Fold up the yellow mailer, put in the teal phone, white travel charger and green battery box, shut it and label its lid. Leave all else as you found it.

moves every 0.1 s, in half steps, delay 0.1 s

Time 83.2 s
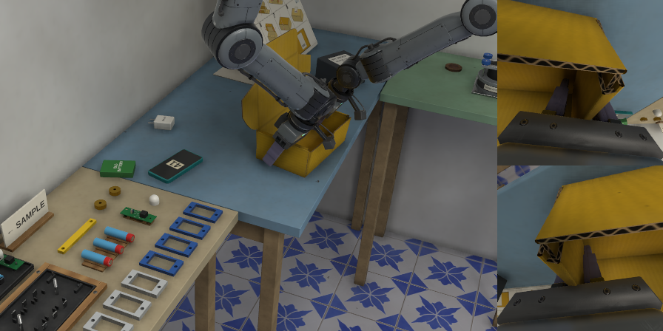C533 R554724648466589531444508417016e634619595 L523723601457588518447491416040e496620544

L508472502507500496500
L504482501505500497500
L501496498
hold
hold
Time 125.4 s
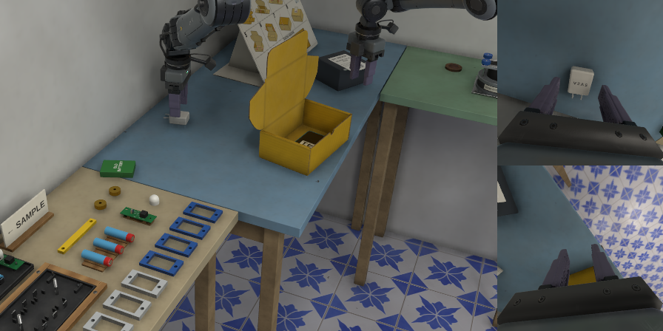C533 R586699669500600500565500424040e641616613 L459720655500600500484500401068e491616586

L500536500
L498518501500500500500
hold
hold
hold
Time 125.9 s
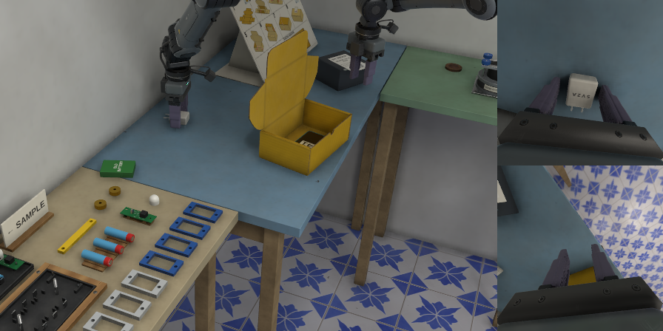C533 R586699669500600500565500424040e641616613 L459728655500600500483500401068e487611595

L502500501500500500468
hold
hold
hold
hold
hold
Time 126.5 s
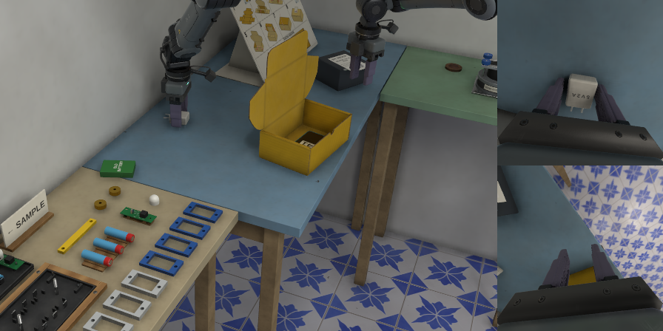C533 R587699669500600500565500424040e641616613 L460728655500600500483500401048e487611595

hold
L500500500500500500492
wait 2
L500478500
L502456494
L513458460500504500500
L524468424500508500500
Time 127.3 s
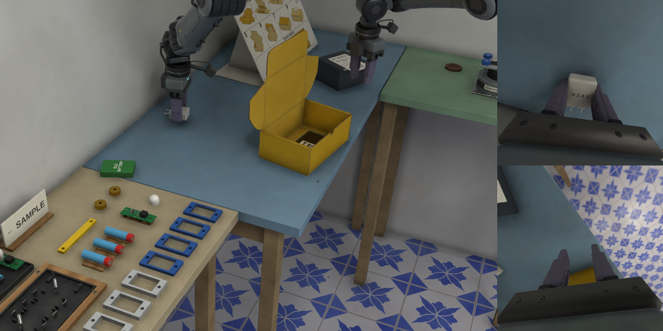C533 R587699669500600500565500424040e641616613 L460723654500600500483500401041e490615588

L530474402500510500500
L531474401500512500500
L530472402500512500500
L533472401498512499500
L533474401498510499500e537492400
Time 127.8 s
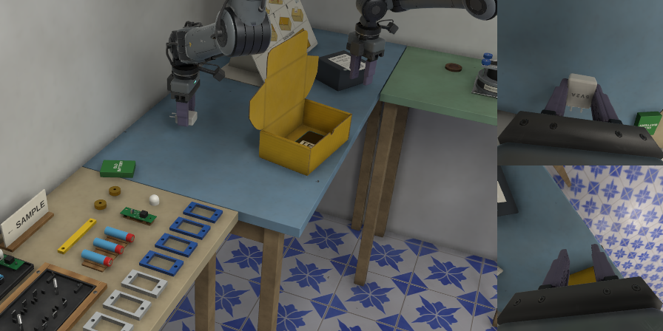C533 R586699669500600500565500424040e641616613 L467715630500600500474500403041e503622556

L530474402500510500500e536484402
L529474400500510500500
L533474401500512500500
L536474404500512500500
L543474410500510500500
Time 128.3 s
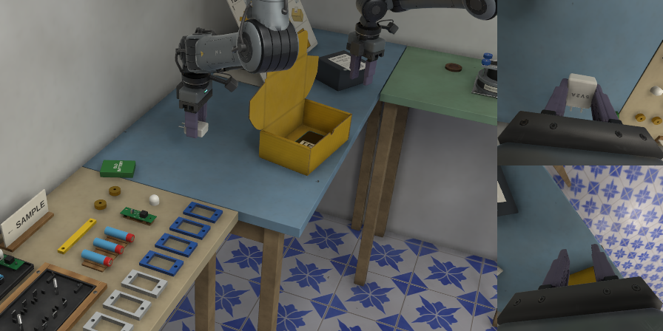C533 R587699669500600500565500424040e641616613 L476708603500600500464500407041e514617529

L559476420500510500500
L574478433498512499500
L586482450498512499500
L594488467501510498500
L602490482501510498500
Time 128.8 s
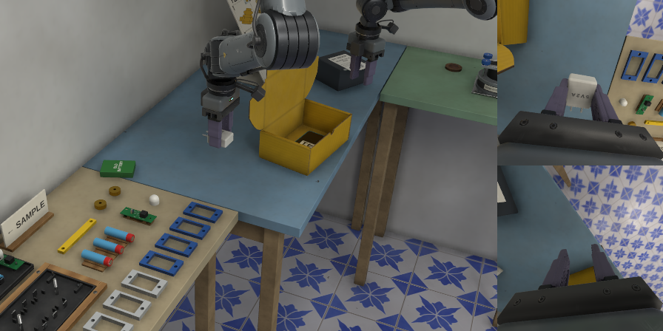C533 R587699668500600500565500424040e641616613 L493701582499600500455499411041e518604506

L605492495500510500500e425490478
L602494515500510500500
L596496536500510500500
L585498560501508498500
L571502575499506498500
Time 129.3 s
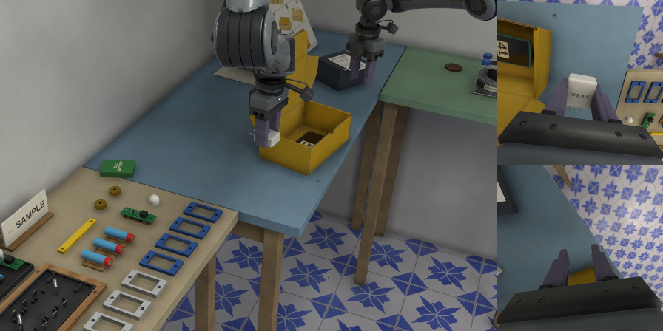C533 R586699668500600500565500424040e641616613 L521699583500600500446500416041e501605506

L564504585498504499500
L559504590500502500500
L554504591
L554504591
L554504591
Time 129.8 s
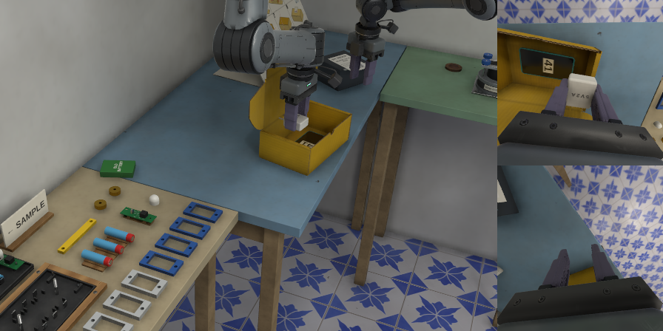C533 R586699669500600500565500424040e641616613 L538700606500600500444500417041e503618530

L554502591
L552502586
L544502574
L527502545
hold
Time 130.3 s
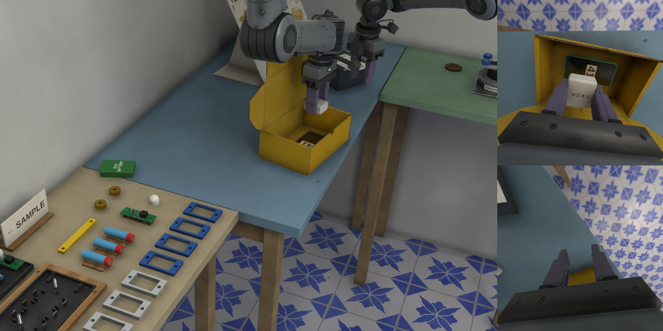C533 R587699669500600500565500424040e641616613 L552701630500600499444500417041e515622554

hold
hold
L501536502
L499572502
L502584501
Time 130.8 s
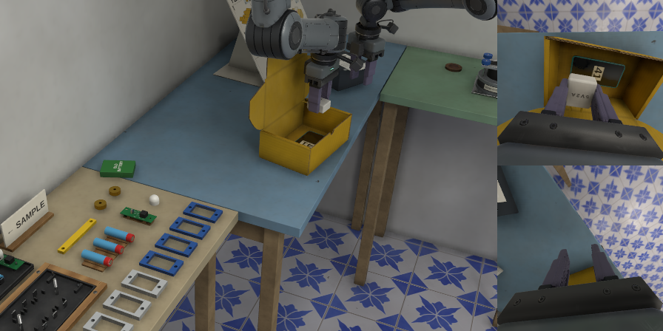C533 R586699669500600500565500424040e641616613 L553705632500600500444500417041e518621556

L500576500
L500560500e512496526
L501544498e498498522
L500524500
hold
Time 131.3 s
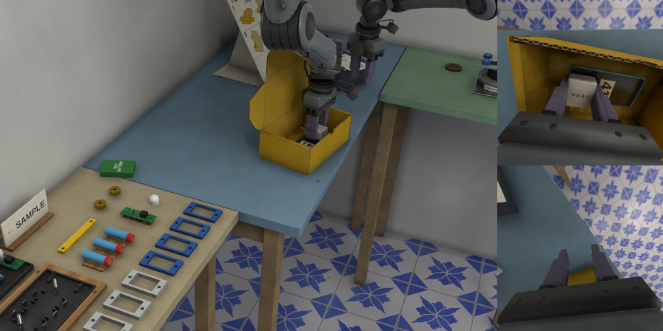C533 R587699669500600500565500424040e641616613 L554724632500600500444500417041e523620563

hold
hold
hold
hold
L500500500500500500523
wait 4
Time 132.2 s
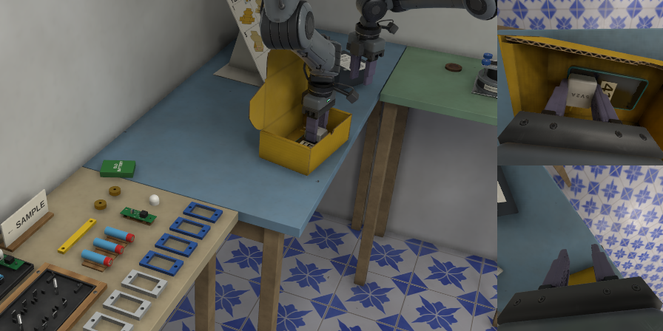C533 R587699669500600500565500424040e641616613 L554724632500600500444500417042e523620563

hold
hold
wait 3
L498480499
L498446499
L500422500
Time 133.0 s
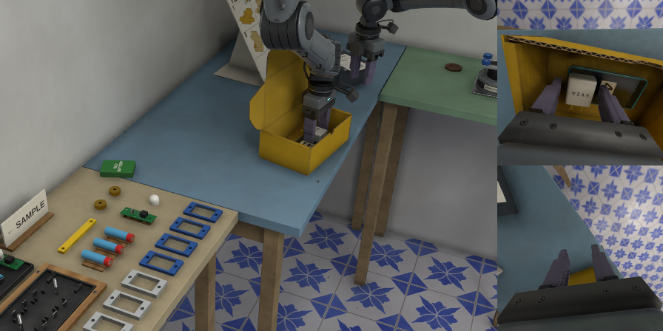C533 R587699669500600500565500424040e641616613 L554723632500600500444500417064e523620562

L502416501
L487432478500496500500
L464462441500492500500
L447484411499490502500
L443490404499488502500
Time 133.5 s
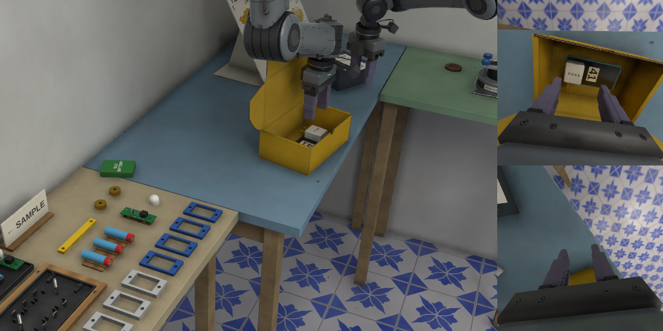C533 R587699669500600500565500424040e641616613 L550705626501600500446501416064e514621550

L442490406500488500500
L444490406498488499500
L445490405498488499500e467466406
L444488406500486500500e473458406
L437490411499486502500e492450407
